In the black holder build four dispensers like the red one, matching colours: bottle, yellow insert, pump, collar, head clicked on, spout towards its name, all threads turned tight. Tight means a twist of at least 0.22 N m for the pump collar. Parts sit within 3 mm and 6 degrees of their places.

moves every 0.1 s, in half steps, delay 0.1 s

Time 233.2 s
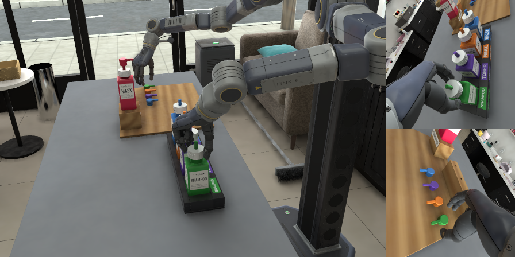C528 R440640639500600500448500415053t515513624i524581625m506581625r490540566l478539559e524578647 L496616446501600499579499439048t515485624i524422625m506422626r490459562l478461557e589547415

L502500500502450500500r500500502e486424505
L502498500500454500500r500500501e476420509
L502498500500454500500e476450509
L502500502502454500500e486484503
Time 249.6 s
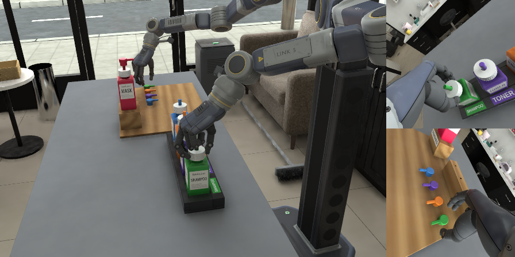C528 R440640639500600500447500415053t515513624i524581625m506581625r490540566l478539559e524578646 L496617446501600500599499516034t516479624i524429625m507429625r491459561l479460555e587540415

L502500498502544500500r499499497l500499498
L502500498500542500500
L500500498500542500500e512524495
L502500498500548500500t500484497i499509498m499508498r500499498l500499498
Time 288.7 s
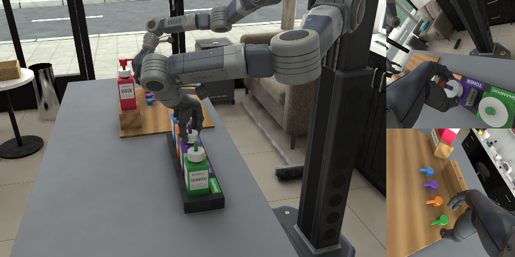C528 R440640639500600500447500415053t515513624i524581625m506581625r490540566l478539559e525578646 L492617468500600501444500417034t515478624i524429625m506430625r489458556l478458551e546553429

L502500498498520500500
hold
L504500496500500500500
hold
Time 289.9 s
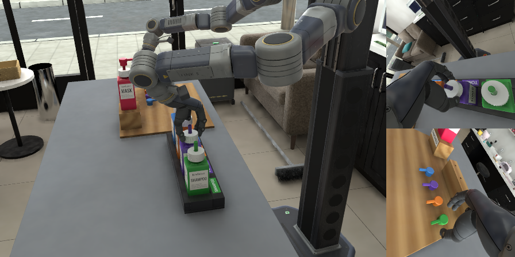C528 R440640639500600500447500415053t515513624i524581625m506581625r490540566l478539559e525578646 L492617468500600500427500432035t515479624i524428626m506429626r489458556l478458551e541556433

L502498498500456500500t500503500i500497500m500497500
L504498498500432502500t500503500i500496500m500496500
L504500498500410502500t500504500i500496500m500495500r500500503l501502502
L504500498502400500500i500497500r500501504l500501503
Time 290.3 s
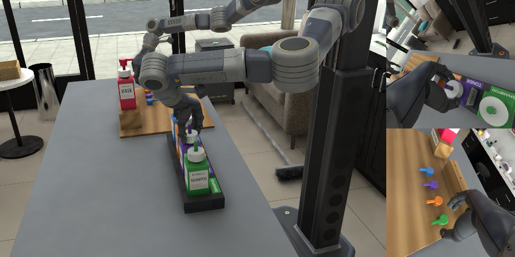C528 R440641639500600500447500415053t515513624i524581625m506581625r490540566l478539559e525578646 L492617469500600499460499409043t515482624i524424626m506425625r489458556l478458551e549557428

L502498498502396500500r501503504l501502506e594518462
L502498500500396500500i499499500r500501505l500500504
L504498500500398500500r500501505l500500502e585496474
L504498500502406502500r500500504l500500502
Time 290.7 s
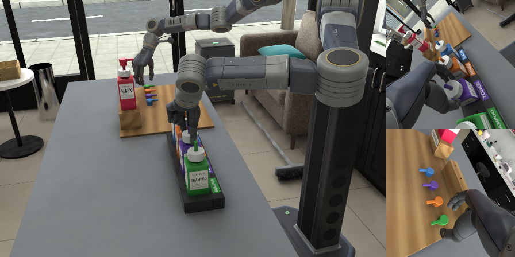C528 R440640639500600500447500415053t515513624i524581625m506581625r490540566l478539559e525578646 L492617468500600499535499406048t515485624i524422626m506422625r490460562l478460557e569561420

L502498500502418502500e549474486
L500500500500426500500
L502500500500430500500r500500501l501500501e510452490
L502500500500432500500
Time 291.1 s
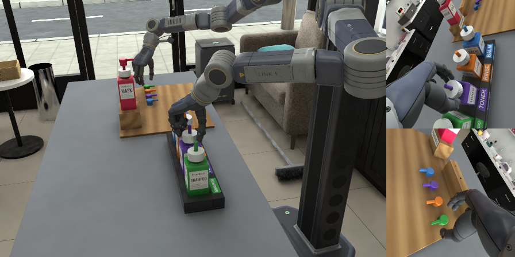C528 R440640639500600500447500415053t515513624i524581625m506581625r490540566l478539559e524578646 L492617468500600499583499443048t515485624i523422626m506422625r490460565l478460558e580556416

L502500500502434500500
L502500502502430500500l500501501
L502498500500424500500
L500496498500418502500
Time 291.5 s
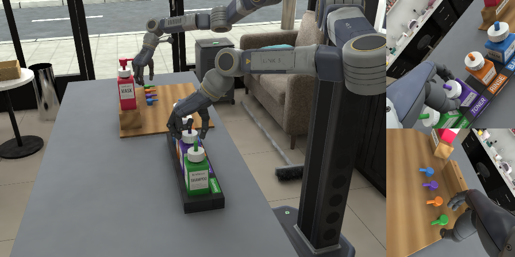C528 R440640639500600500447500415053t515513624i524581625m506581625r490540566l478539559e524578646 L493617469501600500600499491048t515485624i523422626m506422625r490460566l479461559e580554416

L500498498500408500500e435552527
L500500498498398500500
L500500498498394500500e398546549
L500500500500394500500
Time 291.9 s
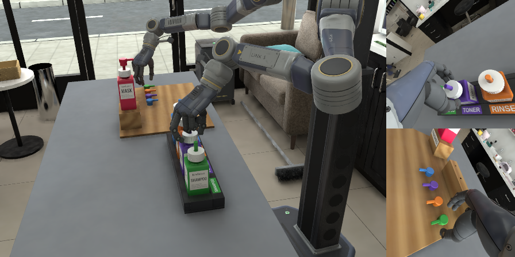C528 R440640639500600500447500415053t515513624i524581625m506581625r490540566l478539559e524578646 L492617468499600501582500558048t515485624i523422626m506422625r490460566l478461560e568566421

L502500500500396498500e405530564
L506502500498408496500e416494550
L506500498498448498500
L504498498
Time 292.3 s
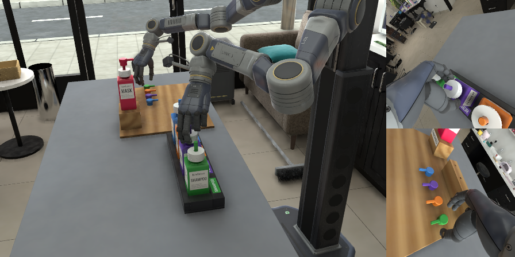C528 R440640639500600500447500415053t515513624i524581625m506581625r490540566l478539559e524578646 L492617469499600500525500597048t515485624i523422626m506422625r490460566l478461560e549571433

L504500498500498500500
hold
hold
L500500500500504498500t500495500i500505500m500505500e496486496
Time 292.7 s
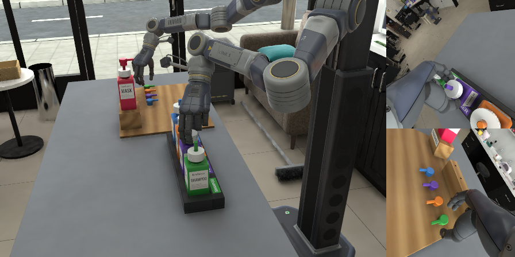C528 R440640639500600500447500415053t515513624i524581625m506581625r490540566l478539559e525578646 L492617468499600500523500597048t515485624i523422626m506422625r490460566l478461560e547571434

L500500498500506500500e496478492
L502500498500510500500t500495500i500505500m500505500e501476488
L504500498500518500500t500496500i500506500m500505500e505476486
L504498498500532500500t500496500m500501500
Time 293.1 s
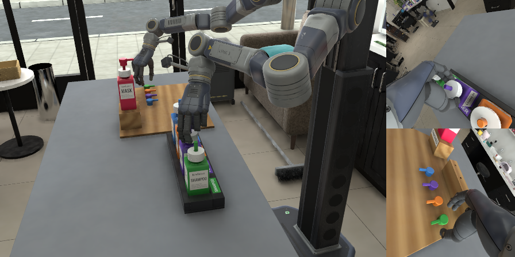C528 R440640639500600500447500415053t515513624i524581625m506581625r490540566l478539559e524578646 L492617469500600500529500596038t515480624i523427626m506427626r490460566l478461560e546567433

L504500498502548500500t500497499i500502499m500502499
L502500498502572500500t500489498i500504499m500505498r500499498l501499498
L502500498500592500500t500486497i499507498m500507498r500500497
L504500498500600500500t500485497r500500497l501500497
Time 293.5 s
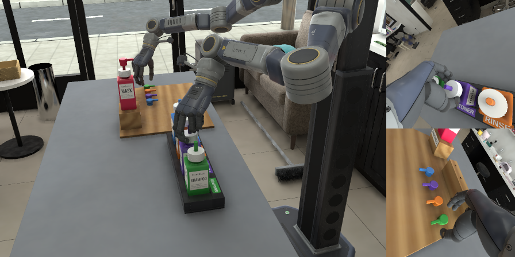C528 R440640639500600500447500415053t515513624i524581625m506581625r490540566l478539559e525578646 L492617468500600500567500574035t516479624i524428625m506428625r490460565l479461558e554562426

L504500500500602500500t500484497i499508499m500508498r500500497l500500498e590452458
L504500500502600500500t500482496i499509498m500509497r500500497l500500498
L504502500502596500500t500481495r500500497l501500498e557430479
L502500498502580502500r500500497l501499498
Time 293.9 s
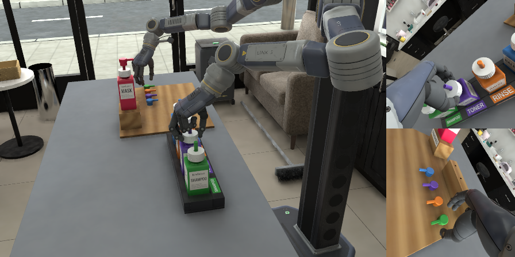C528 R440640639500600500447500415053t515513624i524581625m506581625r490540566l478539559e524578646 L492618469501600500600499508034t515478624i524429625m506429625r490460561l479460556e573553417

L502500498502564502500l500499498
L502500498502554500500r500499497l500500498
L500500498500552500500l500500498
L500500498500556500500
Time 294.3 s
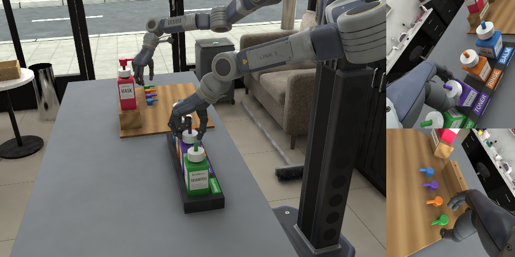C528 R440640639500600500447500415053t515513624i524581625m506581625r490540566l478539559e524578646 L492618468500600500592500461034t515478624i524429625m506429625r490459558l479460553e576539416

L502500498500558500500e500540498
L502500500502558502500t500482496r499499499l500499499
L502500500500566502500
L502500500500584500500e455554514
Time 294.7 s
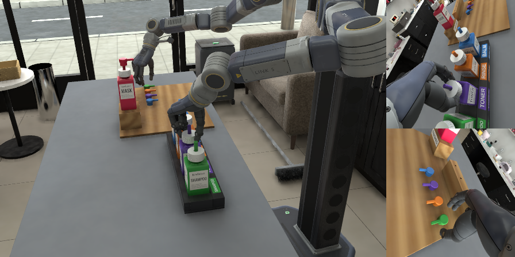C528 R440640639500600500447500415053t515513624i524581625m506581625r490540566l478539559e524578646 L492618468500600500568500426034t515478624i524429625m506429625r490459557l478459551e576546416

L502500500500598500500r500498499
L500500500500604500500e412520530
L502500500500604500500
L502500500498604500500e402494545
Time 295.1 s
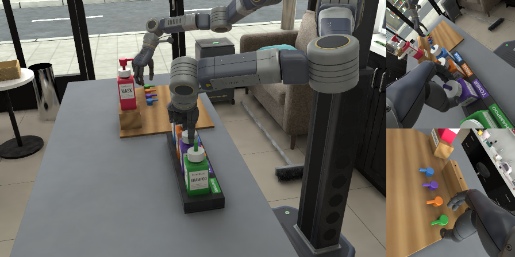C528 R440640639500600500447500415053t515513624i524581625m506581625r490540566l478539559e524578646 L492618468500600500502500400034t515478624i524429625m506429625r490457556l478459551e564554420

L502500500498604502500
L502500500498604502500e411484556
L502500500498584500500
L502498500498544500500
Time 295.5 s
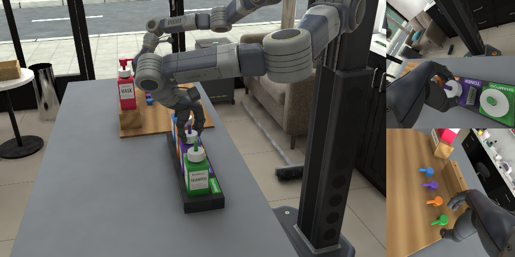C528 R440640639500600500447500415053t515513624i524581625m506581625r490540566l478539559e525578646 L492618468499600501433500426034t515478624i524429625m506429625r490457556l478459551e545553430

hold
hold
hold
L502500498
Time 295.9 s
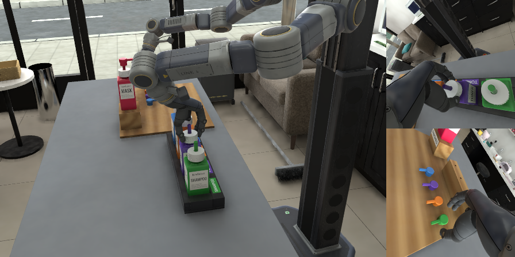C528 R440640639500600500447500415053t515513624i524581625m506581625r490540566l478539559e525578646 L492618468499600500425500434034t515478624i524429625m506429625r490457556l478459551e541552433

hold
L502500500500504500500t501474493i498513497m500512496
L502500500500510500500t501473492i498514497m500513496
L502500498500512500500t501471491i498516496m500515495
hold
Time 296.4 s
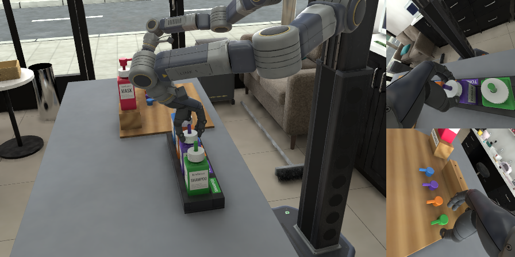C528 R440640639500600500447500415053t515513624i524581625m506581625r490540566l478539559e525578646 L492618468500600500423500436033t515478624i524429625m505429625r490457556l478459551e540552434

hold
hold
hold
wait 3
L502500498500512500500
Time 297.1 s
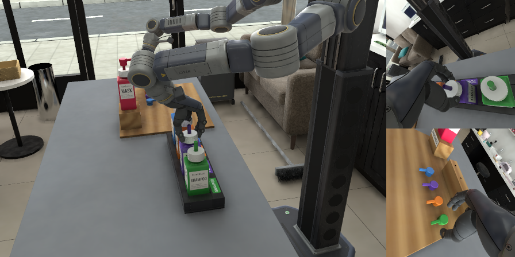C528 R440640639500600500447500415053t515513624i524581625m506581625r490540566l478539559e524578646 L492618468500600500421500439033t515478624i524430625m505429625r490457556l478459551e539552434

L502500498500520500500
L502500500500514500500
L504500500500506500500e492490506
L504500498e494492504
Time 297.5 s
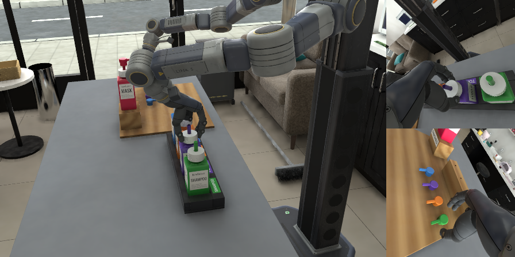C528 R440640639500600500447500415053t515513624i524581625m506581625r490540566l478539559e525578646 L492618468500600500416500446033t515478624i524430625m505429625r490457556l478459551e538552436

hold
Lt500478494i499512497m500511497
L502498498500494500500t500492498i499504499m500504499
L502498500500486500500t500501500i500499500m500499500
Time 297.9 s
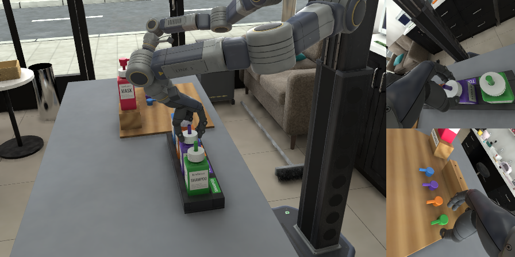C528 R440640639500600500447500415053t515513624i524581625m506581625r490540566l478539559e525578647 L492618468500600500416500446034t515478624i524429625m505429625r490457556l478459551e537551436

L502498500500470500500t500502500i500498500m500498500
L504498498500452502500t500503500i500497500m500497500
L504500496500426502500t501503500i500496500m500496500e556512459
L504500498502404500500t501505500i499494500m500495500r500502504l500500503e576512450
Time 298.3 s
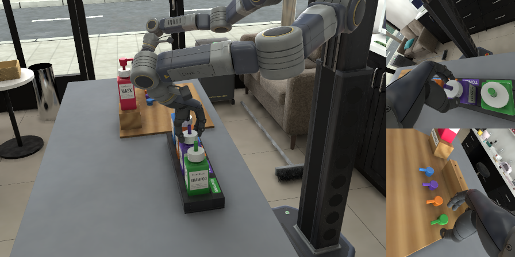C528 R440641639500600500447500415053t515513624i524581625m506581625r490540566l478539559e525578647 L492618468500600499434499425040t515481624i524426625m505426625r490457556l478459551e542552432

L504498498502394500500t500503500i500496500r500501503l500501503
L502498498500392500500i500498500m501498500r500502506l501502506e596506452
L502498500500390502500r500501504
L502498500502392502500r500500504l500500503e590484468
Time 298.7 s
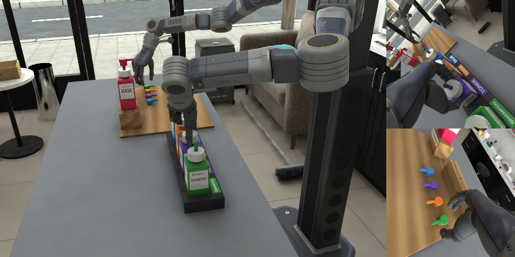C528 R440640639500600500447500415053t515513624i524581625m506581625r490540566l478539559e525578646 L492618468500600499508499400048t515485624i524422625m506422625r490459561l479460556e560554421

L504498500502404502500r500500502l500500502
L504500500500414500500r500500502e541442486
L502500500500424500500e512416495
L500498500500438502500r500500502l501500501
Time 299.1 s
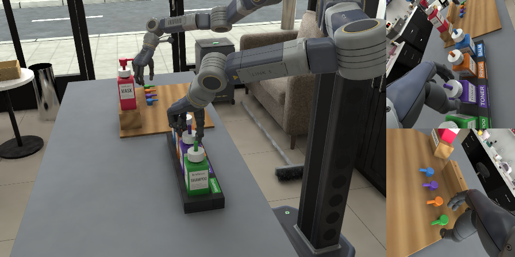C528 R440640639500600500447500415053t515513624i524581625m506581625r490540566l478539559e524578646 L492618468500600499571499429048t515485624i524422625m506422625r490459564l478461559e575547416

L502498500502450502500r500501501
L504500502502454500500r500501501e481448511
L504500502502454500500e490486506
L504500502500448500500e508546492
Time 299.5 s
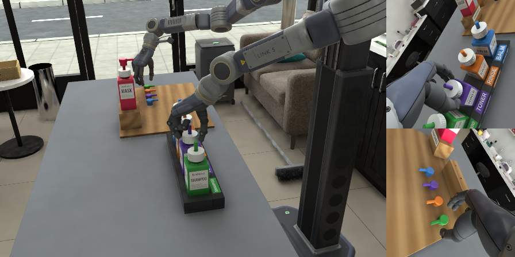C528 R440641639500600500447500415053t515513624i524581625m506581625r490540566l478539559e524578646 L492618468500600500592500460048t515485624i524422625m506422625r490460566l479461559e573531417

L502498498500436500500
L498498496500428500500
L498498498500416500500
L498498500500402502500e433568523
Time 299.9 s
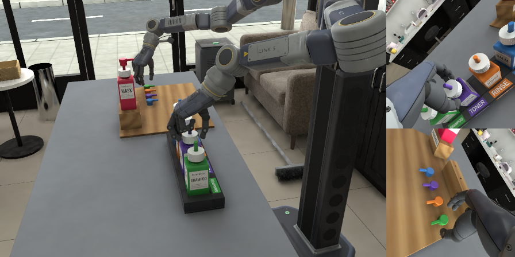C528 R440640639500600500447500415053t515513624i524581625m506581625r490540566l478539559e524578646 L492618468501600500600499508048t515485624i524422625m506422625r490460566l479461559e574543416

L498498500498394502500
L500498498498392500500e398550549
L502500498500390498500
L504502500500390498500e407534564
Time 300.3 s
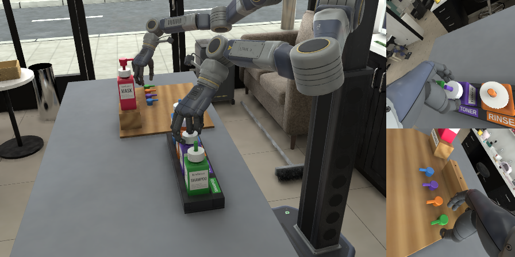C528 R440640639500600500447500415053t515513624i524581625m506581625r490540566l478539559e524578646 L492617468499600501565500576048t515485624i524422625m506422625r490460566l479461559e558557423

L506502502498420498500e430506549
L504500500498464498500
hold
L504500498
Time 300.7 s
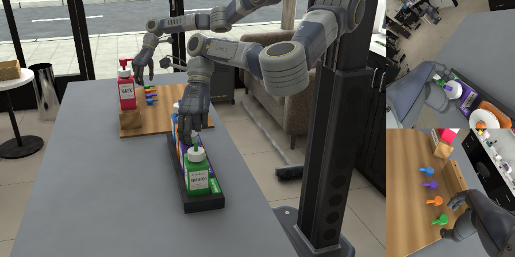C528 R440641639500600500447500415053t515513624i524581625m506581625r490540566l478539559e524578646 L492618468499600500523500597048t515485624i524422625m506422625r490460566l479461559e544561432

hold
hold
Le504520504
Le508536506
